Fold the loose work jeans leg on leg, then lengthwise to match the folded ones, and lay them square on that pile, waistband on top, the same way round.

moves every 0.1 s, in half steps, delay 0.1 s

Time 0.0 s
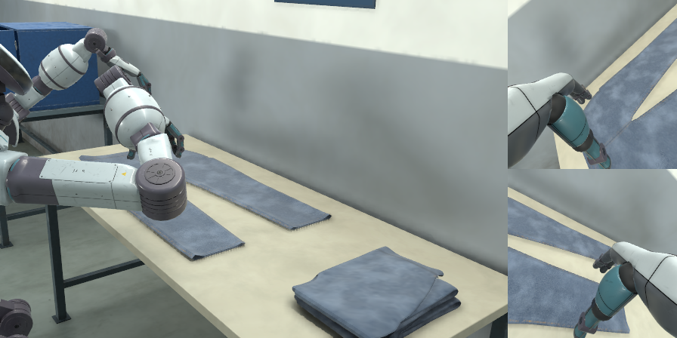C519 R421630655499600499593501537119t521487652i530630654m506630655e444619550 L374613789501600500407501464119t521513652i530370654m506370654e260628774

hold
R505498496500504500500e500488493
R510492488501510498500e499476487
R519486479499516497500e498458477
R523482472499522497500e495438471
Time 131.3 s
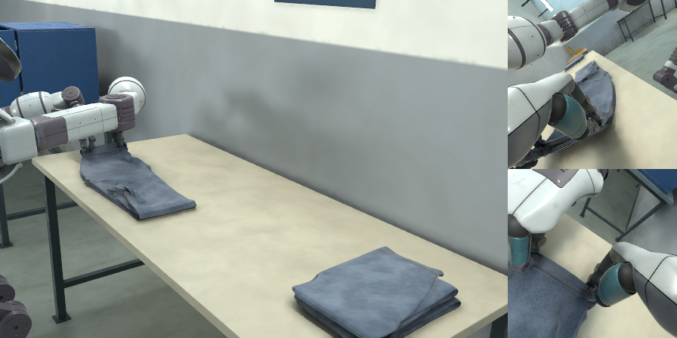C519 R355671818518595475444531577000t521549654i531565656m506561653e383609703 L325669796518595475444531577000t520454653i531438655m505436654e203653796

R506464494 L504466493e506488506
R506470494 L503470495
R505478496 L502478497
R501488498 L502488497
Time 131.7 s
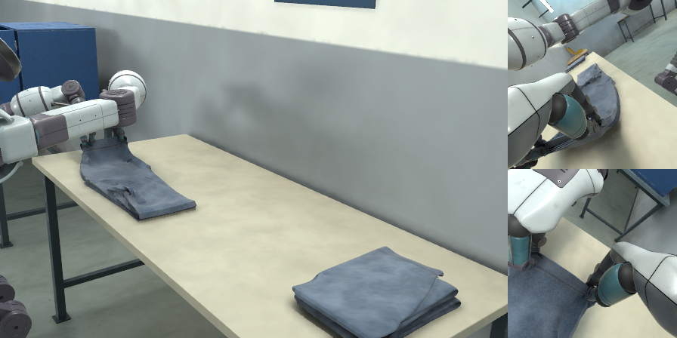C519 R356664816518595475444530577000t521549654i531565656m506561653e384605701 L326662795518595475444531577000t520454653i531438655m505436654e204650797

hold
hold
hold
R505488496 L502488497
R507476493502500501500 L504476493502500501500
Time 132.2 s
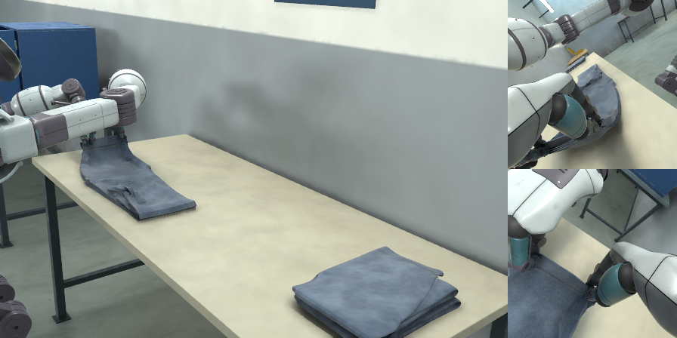C519 R356663816518595475444531577000t521549654i531565656m506561653e384605701 L327661794518595475444531577000t520454653i531438655m505436654e205650797

R509464489503500502500 L508466488503500502500
R510460485503498502500 L510462485503500502500
R514456483505500503500e525476476 L511456483503500502500
R515452481505500503500e526476474 L514450483505500503500
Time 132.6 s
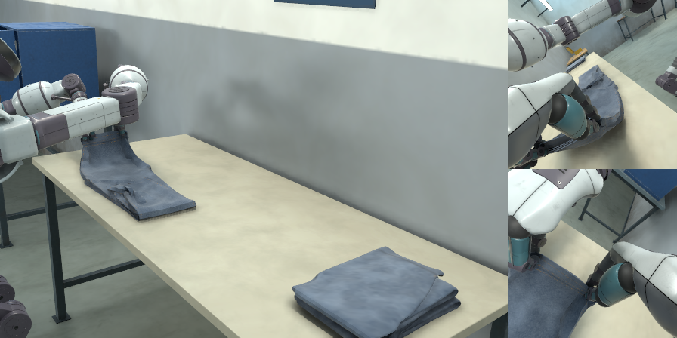C519 R358656814517596477443529577000t521549654i531565656m506561653e387602699 L328655792517596477443529577000t520454653i531438655m505436654e208650799

R518444476505500503500e529474471 L517446478505500503500
R519440472507500504500e533476469 L520442473504500505500
R524438468506500506500e535476461 L524438468504500505500
R526436464506500506500e537476455 L526434464507500504500
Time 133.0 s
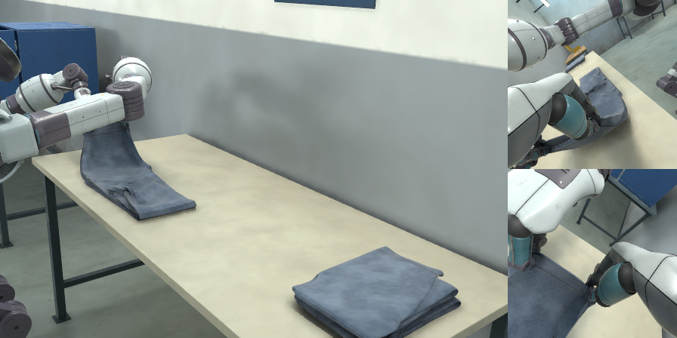C519 R361646810515597481443524578000t521549654i531565656m506561653e393597692 L331644788515597480443525578000t520454653i531438655m505436654e215648801

R529434459507500507500e540478454 L528436461507500504500
R531434456507500507500e541480448 L532436459507500504500
R534436455507500507500 L534438455507500504500
R535442454508500506500 L535442454507500504500
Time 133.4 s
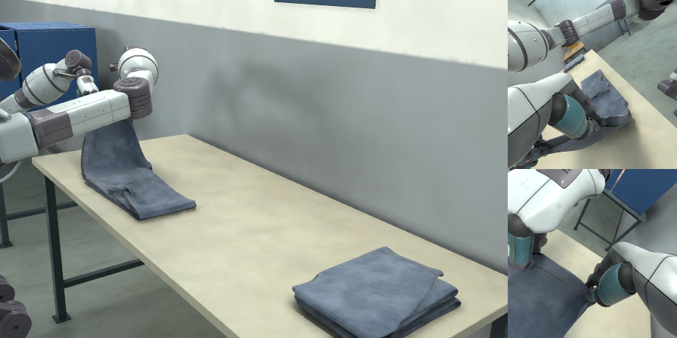C519 R366633802510598486442517579000t521549654i531565656m506561653e401592682 L337631780511598485442519579000t520454653i531438655m505436654e228645805

R537444450508500506500 L535444454507500504500
R538446446507500507500 L537446450508500506500
R540448443507500507500e539492437 L539448444508500506500e580466510
R544452440509500508500e540494433 L544452440508500506500e582462506
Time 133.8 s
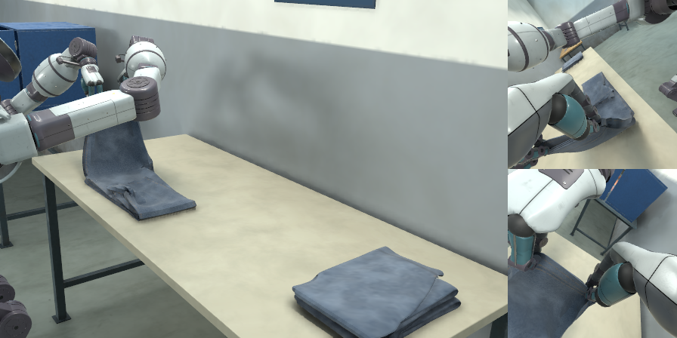C519 R374621793506600492441510580000t521549654i531565656m506561653e410591671 L344619771507599490442512580000t520454653i531438655m505437654e244641808

R546454437509500508500e540500428 L545456439508500506500
R547460435509500508500e538506427 L547458435508500506500
R548466434509498508500e537508426 L548464434508500506500
R548472434509498508500 L548472434508500506500
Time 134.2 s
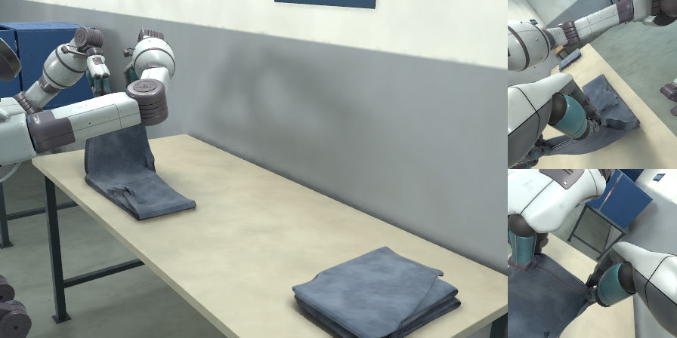C519 R383612780501600499441501581000t521549654i531565656m506561653e418590656 L353610758503600497441504581000t520454653i531438655m505437654e262633809

R548478434507500507500 L550480435507498504500
R551480433507500507500 L550482435507500504500
R551486430509500508500e526522424 L550486432508500506500
R551490430509500508500e524526420 L549488429508500506500
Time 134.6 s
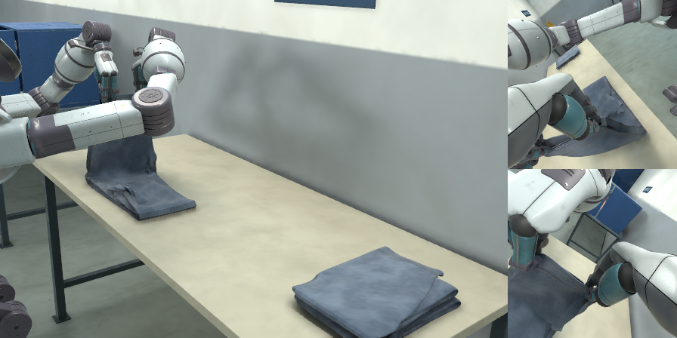C519 R393607767496600506441493580000t521549654i531565656m506561653e425594640 L363605745498600502441497581000t520454653i531438655m505437654e281627806

R552490429510500507500e521524425 L552490429508500506500
R553498430507500507500e517530423 L551496430508500506500
R554498433507500507500e513526425 L551496433507500504500
R550502432507500507500e511530426 L550502432507500504500
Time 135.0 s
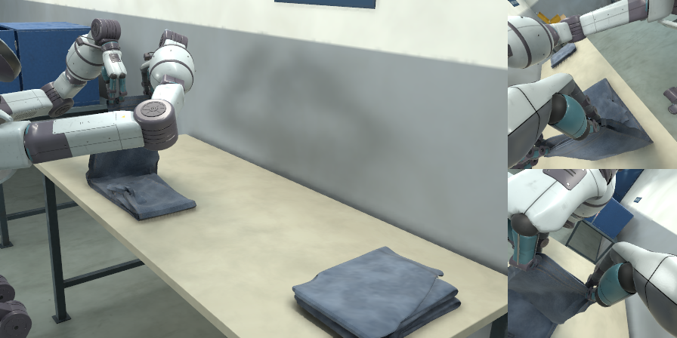C519 R403605752491599513442484580000t521549654i531565656m506561653e429600624 L374603730493599509441489580000t520454653i531438655m505437654e298620800

R551510430507500507500e509536432 L551510430508500503500
R552512431508500506500e506534430 L551514430508500503500
R552522431508500506500e503536426 L551520430508500506500
R550524432507500507500e500536431 L550524432508500506500
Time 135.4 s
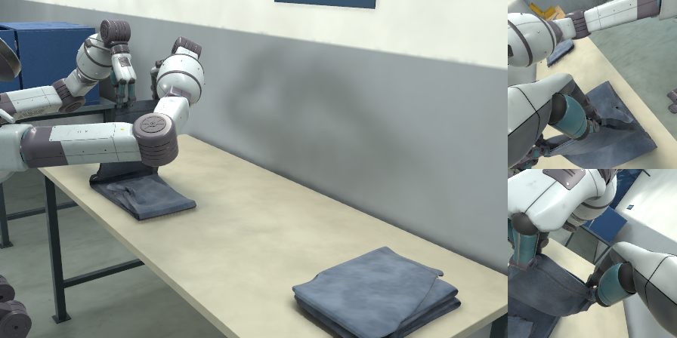C519 R414607738486597519443476578000t521549654i531565656m506561653e431607608 L384605716490598514442483579000t520454653i531438655m505437654e312615792

R548526434507498507500e497534431 L548526434507500504500
R546526437508498506500 L546526437508500503500
R545534439507500507500 L542534439507500504500e549490458
R544536440507500507500 L544534440508500503500e538472465
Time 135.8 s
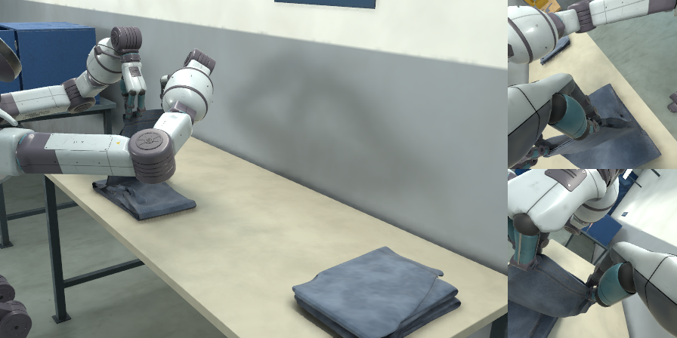C519 R424612724482595525443469576000t521549654i531565656m506561653e430614593 L394610703485597520443475578000t520454653i531438655m505437654e325612783

R543544442507500507500 L543542442509500504500e530454469
R542550444507500507500 L539548444508500506500e522446474
R541554445510500507500 L538554446507500504500e529466467
R540558447510500507500 L539558449507500504500e535492461
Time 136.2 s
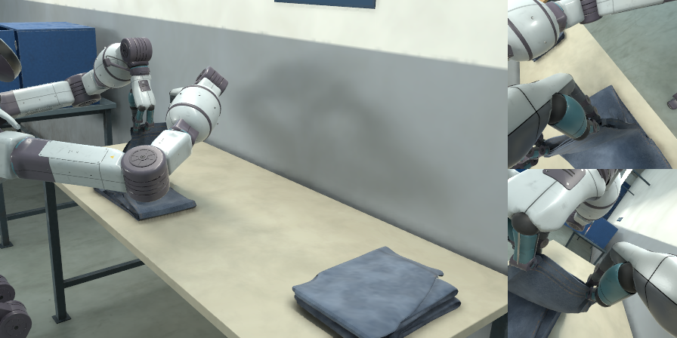C519 R432621713477592531446461574000t521549654i531565656m506561653e428622581 L403619690481595526444468576000t520454653i531438655m505437654e333604775

R537564450507500507500 L539564449507500504500
R539562452507500507500 L536562452507500504500
R534562455507500507500 L532560454507500504500
R532558459510500507500 L530556458509500504500
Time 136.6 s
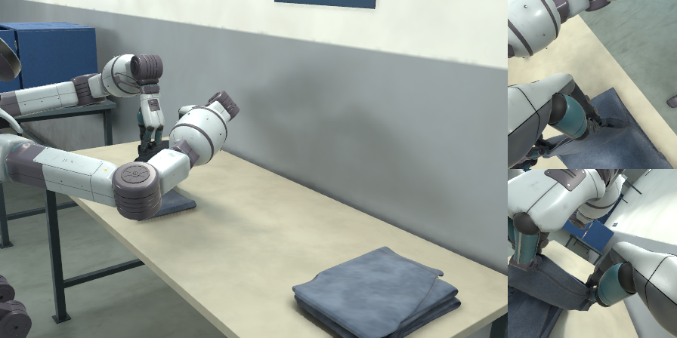C519 R440633702473589537448454572000t521549654i531565656m506561653e424630570 L410632680477592531445462574000t520454653i531438655m505437654e341604766

R528554461508500506500 L528554461508500503500
R526552464507500504500e488520475 L523552465507502504500
R521548471506498506500e490514482 L521548471505502503500e523508465
R519546474506498506500 L519544474505500503500e516486472
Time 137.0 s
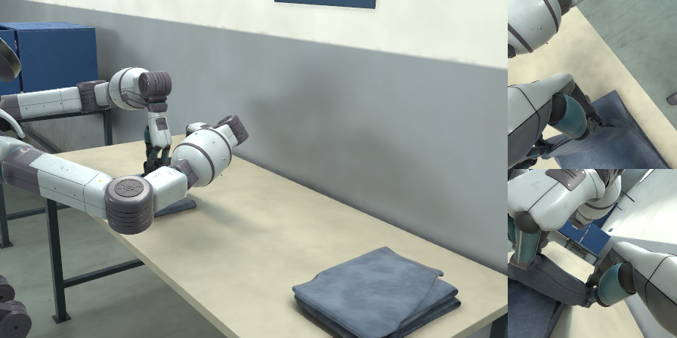C519 R446645694469585543450447568000t521549654i531565656m506561653e421636564 L416643672473589536447455572000t520454653i531438655m505437653e348608756

R516540479505500503500 L516540479506500502500e514474476
R515534481503500502500 L512534482504500501500e512468479
R510530485503500502500 L510530485503500502500e505470484
R510522488 L509522489e504476486
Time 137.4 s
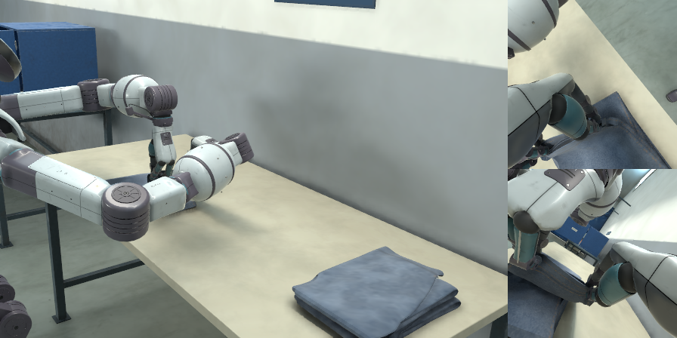C519 R449654689466582546451443566000t521549654i531565656m506561653e419640561 L420652667471587540449451570000t520454653i531439655m505437653e351604751

R506514494 L504514493
hold
R500500500500500500500 L500500500
hold
